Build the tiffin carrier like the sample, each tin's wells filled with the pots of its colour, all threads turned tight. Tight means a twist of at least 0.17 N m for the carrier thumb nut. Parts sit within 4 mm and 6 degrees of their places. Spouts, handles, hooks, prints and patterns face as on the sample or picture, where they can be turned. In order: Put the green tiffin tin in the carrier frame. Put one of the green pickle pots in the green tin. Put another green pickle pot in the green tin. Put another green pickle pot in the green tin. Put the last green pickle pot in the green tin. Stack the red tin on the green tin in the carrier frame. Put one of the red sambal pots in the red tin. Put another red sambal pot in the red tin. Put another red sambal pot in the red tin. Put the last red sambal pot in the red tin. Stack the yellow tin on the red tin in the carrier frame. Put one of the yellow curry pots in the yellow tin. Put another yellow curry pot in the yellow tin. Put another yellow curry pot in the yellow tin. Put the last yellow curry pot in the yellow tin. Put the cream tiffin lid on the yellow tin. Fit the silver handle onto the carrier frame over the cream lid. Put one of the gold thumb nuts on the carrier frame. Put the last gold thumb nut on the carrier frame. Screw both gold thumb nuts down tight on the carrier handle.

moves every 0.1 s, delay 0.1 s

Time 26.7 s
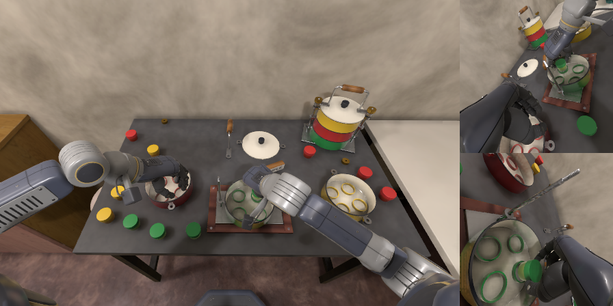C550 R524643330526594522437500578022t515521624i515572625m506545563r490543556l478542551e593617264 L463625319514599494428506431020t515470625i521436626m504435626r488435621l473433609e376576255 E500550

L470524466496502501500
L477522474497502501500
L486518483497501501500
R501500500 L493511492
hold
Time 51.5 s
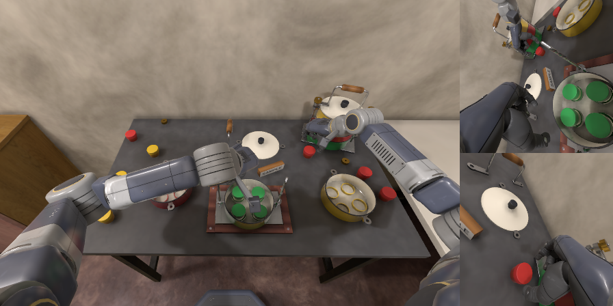C551 R578642377514599509448500585035t515512625i514580625m506544574r490540566l479539559e609590278 L506622335480595525423501436035t515488624i515419625m506456574r490459564l478460558e423598300 E500550

L467484537497510494500r500500502
L461495537496511493500
L456502532496512493500l500501501
L452508519496512492500
L449512506496513492500
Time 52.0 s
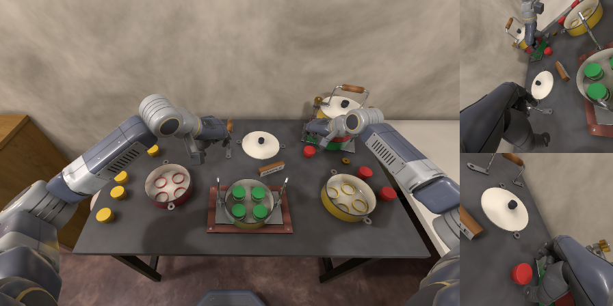C551 R578642377514599509448500585035t515512625i514580625m506544574r490540566l479539559e609590277 L487617353495598521412506452035t515488624i515419625m506456574r490460566l479461560e408596292 E500550

L449515493497513493500e478514464
L451517483497512493500e482514462
L453518478496511494500
L454518477496511494500
L454519477497511494500
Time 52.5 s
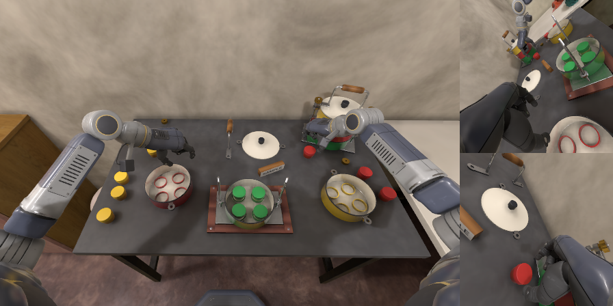C551 R579641377514599509448500585035t515512625i514580625m506544574r490540566l479539559e609590278 L461626347512598514406515471035t515488624i515419625m506456574r490460566l478461560e397604272 E500550

L454519477497511495500
L454519477496511495500e494501483
L456518478496511495500e493498488
L466517483497508496500e496498493
L478515489498506498500
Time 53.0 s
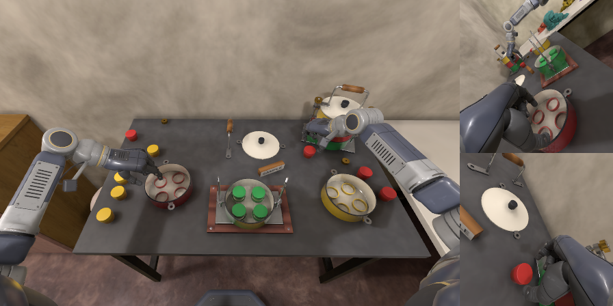C550 R579641378514599509448500585035t515512625i514580625m506544574r490540566l479539559e609590278 L437636335525597505404525488035t515488624i515419625m506456574r490460566l478461560e394607259 E500550

L490510494
L498503497499501500500
R500499499
L500499499
hold
Lt500502501i500496501m500500504r500501501
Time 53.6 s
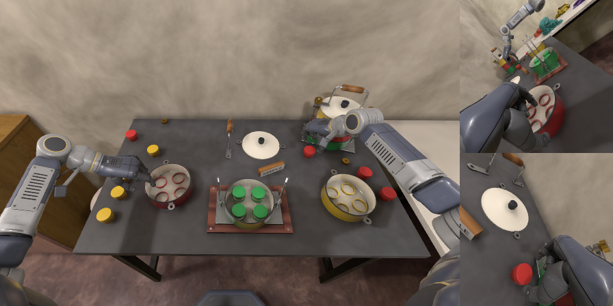C551 R578642378514599509448500585035t515512625i514580625m506544574r490540566l479539559e609591278 L433640333526596502404526491035t515488624i515419625m506456574r490460566l478461560e394608258 E500550

Lt500510501i502488501m499499520r500502512l501501504
Lt500518500i504480500m498478542r499491538l501500525
Lt500521499i505481499m498445545r497456553l497476546
Lt500515498i504488498m499446529r498439542l492441539
Li502495499m500463509r499448518l492437517
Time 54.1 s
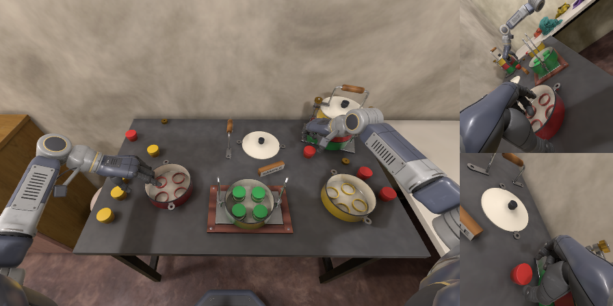C551 R578642378514599509448500585035t515512625i514580625m506544574r490540566l479539559e609590278 L433640333526596502404526491082t515507624i519397625m504423623r488438616l478452598e394608258 E500550

Lm500482499r500471501l496461498
Lt500501500m500491499r500487498l500486495
Ll500494497
Lt500496501i500507501m500506500r500502499l501500500
L500500499t500488501i500516501m500513500r500511500l501508504
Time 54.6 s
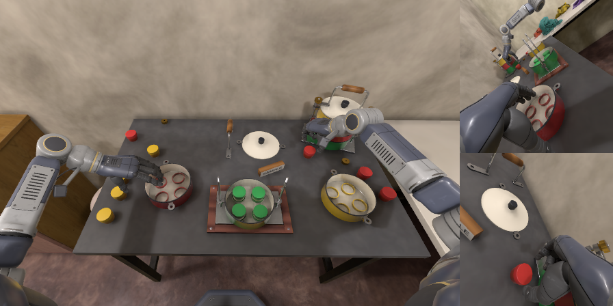C551 R578642378514599509448500585035t515512625i514580625m506544574r490540566l479539559e609590278 L433640333526596502404526491096t515512623i521395624m504394625r487394622l472397603e394608258 E500550

L500501499t500488501m500513500r500511500
Lt500487500i500511500m500513500r500511500l500508504
Lt500488500i500512500m500512500r500511500l500510503
Lt500487500i500512500m500512500r500511500l500511502
Lt500487500i501511500m500512500r500511500l500513501
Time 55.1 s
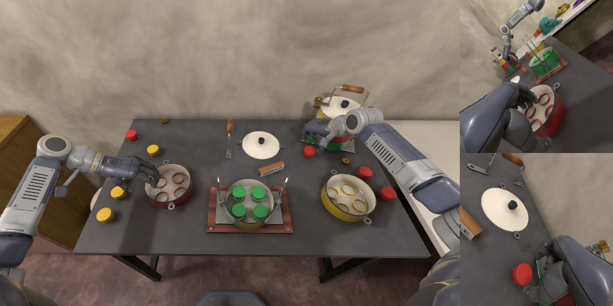C551 R578642378514599509448500585035t515512625i514580625m506544574r490540566l479539559e609590278 L433640333526596502404526491062t515493624i520417626m504415625r488412622l473411609e394608258 E500550

Lt500489500i501512500m500512500r500512500l500511500
Lt500490500i500511500m500512500r500512500l500511500
Lt500491500i500505500m500505500r500512500l500509500
L500501499t500492500i500504500m500505500r500506500l500504500
L501507499t500499500i500503500m500501500r500504500l500503500
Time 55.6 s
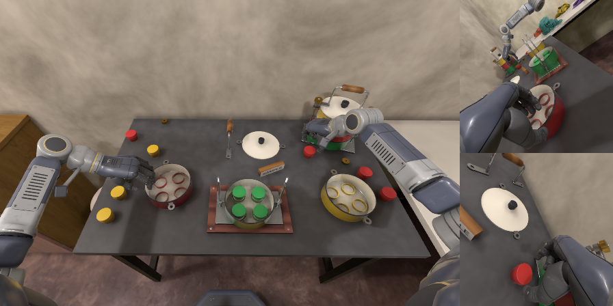C551 R578642378514599509448500585035t515512625i514580625m506544574r490540566l479539559e609590278 L433640333526596502404526491031t515477624i521431625m504430625r488430622l472429610e394608258 E500550

L501515499t501495499i500506499m500504500
L500520499500500501500t500499500i500501500m499500500
L500520499t501493499i500502499m500501500
L500518499t500500501i500497500
L500515499i500498500
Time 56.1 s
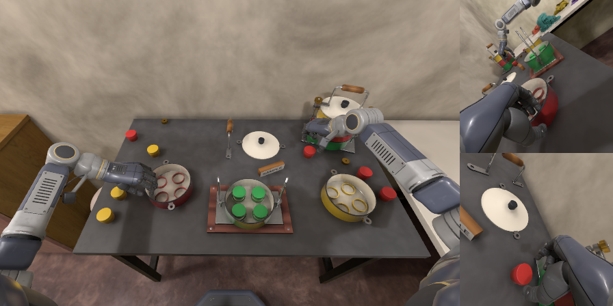C551 R578642378514599509448500585035t515512625i514580625m506544574r490540566l479539559e609590278 L433649333525597502404525491022t515471624i521436625m504433625r488432622l472430610e396610258 E500550

L500509499
hold
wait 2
L500500499t500493499i500504500m500504500r500506500l500505500
hold
Li500504500m500505500r500506500l500506500
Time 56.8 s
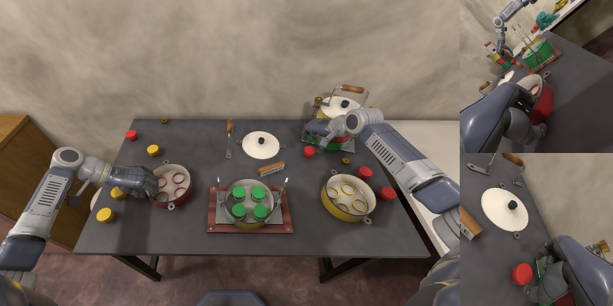C551 R578642378514599509448500585035t515512625i514580625m506544574r490540566l479539559e609590278 L433653333525597502404525491020t515470625i521435625m504435625r488435622l472433610e397611258 E500550

Lt500496500i500504500m500505500r500506500l500506500
Lt500497500i500504500m500505500r500506500l500506500
Lt500497500i500504500m500505500r500506500l500506500
Lt500496500i500504500m500505500r500506499l500506500
Li500504500m500505500r500506499l500506500
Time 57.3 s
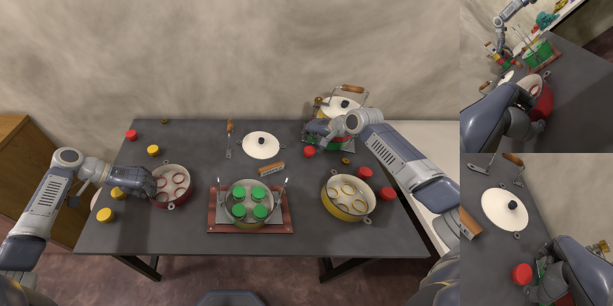C551 R578642378514599509448500585035t515512625i514580625m506544574r490540566l479539559e609590278 L433653333525597502404525491007t515464624i521441625m504443625r488444622l472442610e397611258 E500550

Lt500496500i500505500m500505500
Lt499500500i500501500m500502500r500502500
Lt501485494i499508497m500502498
Lt503471486i499515493m500505496
Lt505463479i499520490m500508495l501502499
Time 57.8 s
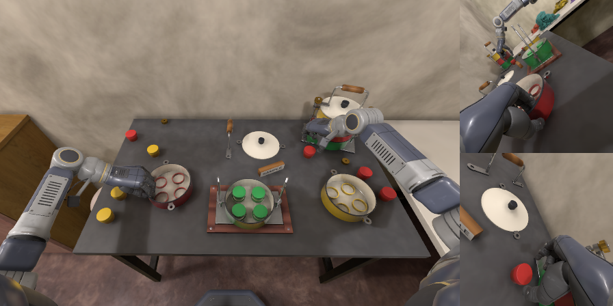C551 R578642378514599509448500585035t515512625i514580625m506544574r490540566l479539559e609590278 L433653333525597502404525491000t516460624i521444625m504448624r488449621l472447610e397611258 E500550

L500498500i499521489
L501488499t503468481i499522489m501508496r500501500l501505498e495495501
L503476499500499500500t502471483i503524488l500503499e493493500
L513467502501495500500i501525488m501509496l499502499e495497498
L524461505501490499500t499469482i498526487l498502500e499500498
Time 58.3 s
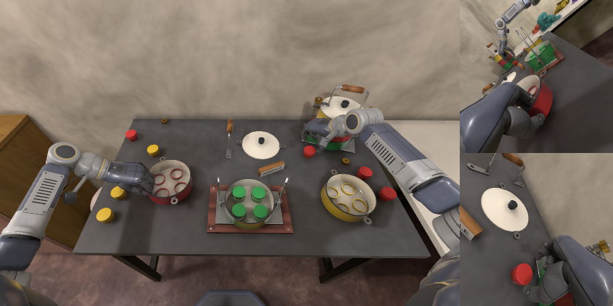C551 R578641377514599509448500585035t515512625i514580625m506544574r490540566l479539559e609590278 L434646333525597502404525490000t520455622i520443625m504450623r488450621l473449609e396610257 E500550

L532459506500487499500t499468480i499527486m501508495l498501500e501501499
L536459506500485499500e502501501
L538459507501484499500t498468480m501508495e501500505
L538459507501484499500l500501500e500496510
L538459507501484499500e498492516
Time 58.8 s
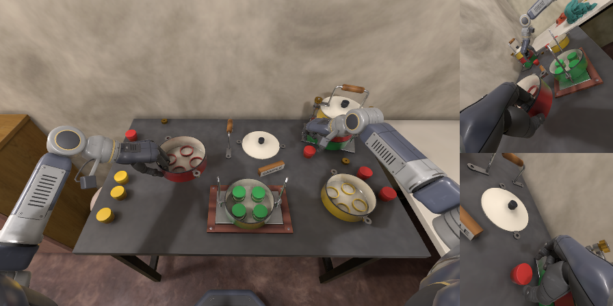C551 R578641378514599509448500585035t515512625i514580625m506544574r490540566l479539559e609590278 L450626337524597509409526468000t520455622i521443625m505450623r488450621l472449609e396610258 E500550

L538460507501484499500
L539460506501484499500t497468480l500502499
L540461504501484499500
L542466498501482499500t496469481
L544471491501481499500
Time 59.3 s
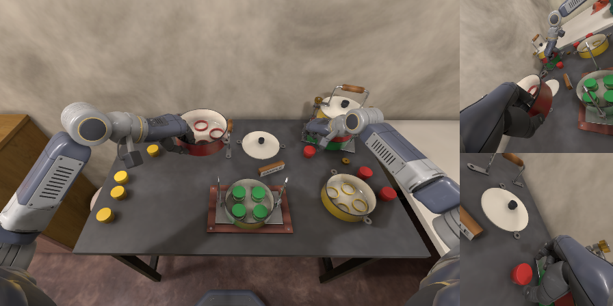C551 R578641378514599509448500585035t515512625i514580625m506544574r490540566l479539559e609590278 L474603341520596518424527441000t520455622i521443625m503450623r488450621l473448609e395603271 E500550

L545478483501481499500
L545486476501480499500t495469481l500502499
L543495469501480499500e535488543
L541502464501481499500
L538507460501483499500t494469481m502509495
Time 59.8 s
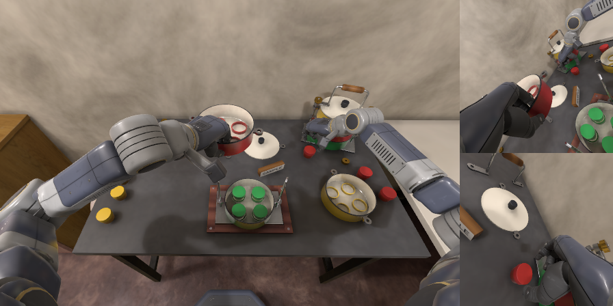C551 R578641377514599509448500585035t515512625i514580625m506544574r490540566l479539559e609590278 L498596329513596525449528419000t519455622i521443625m503450623r488450621l473448609e407595293 E500550

L535510460501485498500
L526508469501488499500
L517506478501491500500
L513504483500493500500t492469482m499508495
L514504483500495500500e528487511
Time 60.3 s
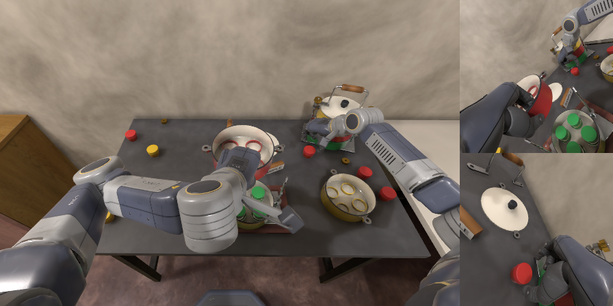C551 R578641378514599509448500585035t515512625i514580625m506544574r490540566l479539559e609590278 L512600313509595528470530409000t520455622i521443625m506450624r488450621l473448609e436593307 E500550

L514505483500495500500e523453522
L512509483501494500500e523440523
L511512485501494500500t492469481l501503499e526450514
L507509490500496500500e518472506
hold
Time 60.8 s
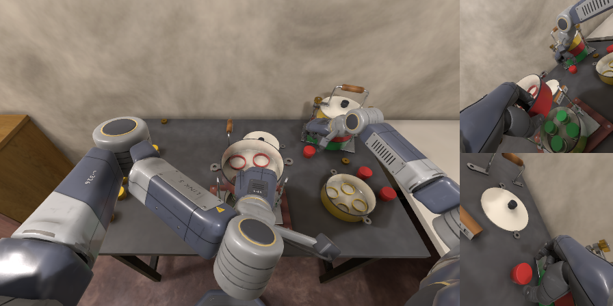C551 R578642377514599509448500585035t515512625i514580625m506544574r490540566l479539559e609590278 L519605305506595530479530407000t519455622i521443625m505450624r488450621l473449609e451574315 E500550

hold
hold
L498506498500504500500e491493502
L497513497499507501500e485488503
L495516498498507501500e483492501
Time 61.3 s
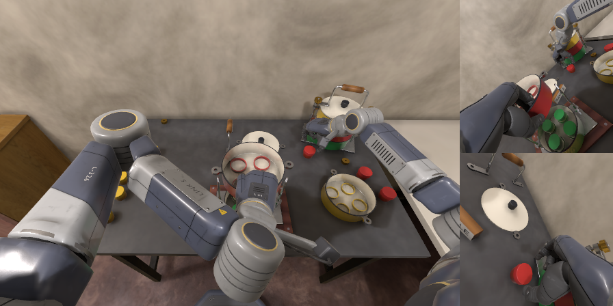C551 R578642377514599509448500585035t515512625i514580625m506544574r490540566l479539559e609590278 L519607304507596529476529408000t519455622i521443625m505450624r488450621l473449609e452570315 E500550

L496516498499506501500
L497514498500504500500
L499512498500502500500
L499511499
L499509499
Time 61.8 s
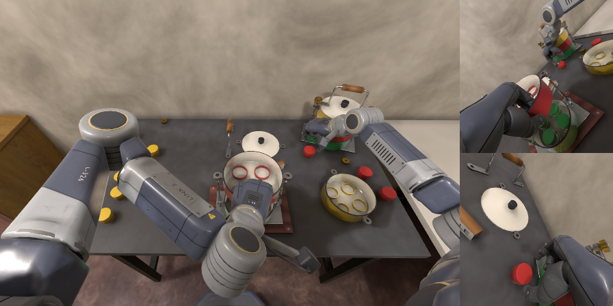C551 R578641377514599509448500585035t515512625i514580625m506544574r490540566l479539559e609590278 L518615304508596526468527409000t519455622i521443625m505450624r488450621l473449609e446569315 E500550

L499508499
L499507499
L499504499m500509494l501502499
hold
hold
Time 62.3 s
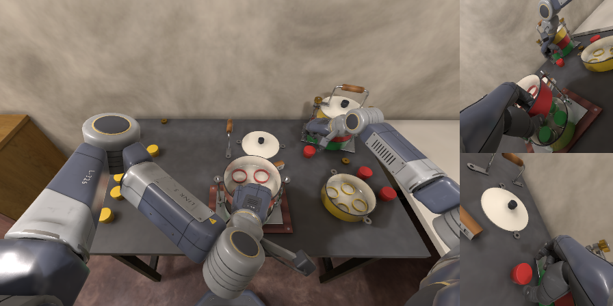C551 R578641377514599509448500585035t515512625i514580625m506544574r490540566l479539559e609590278 L518619304507596526468527409000t519455622i521443625m506450623r488450621l473449609e446572315 E500550

R499508499 L499509499m498508495e500500500
R500516499500501500500 L499519499
R500519499 L499525499
R499516499500500499500 L499525499m499510494
R499509499 L499524499e500509498
